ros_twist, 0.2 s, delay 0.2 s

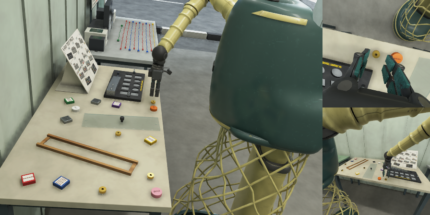R 489 -377 80, 0 0 -100, -19 98 0, 45. Base. Camera 233 1157 835, 12 -87 -48, -97 -20 13

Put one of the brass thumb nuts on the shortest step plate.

twist: {linear: {x: 0.001, y: 0.001, z: -0.024}, angular: {x: 0.00, y: 0.00, z: 0.00}}
gripper: {position: 0.045}
cmd_vel: {linear: {x: 0.000, y: 0.000}, angular: {z: 0.00}}
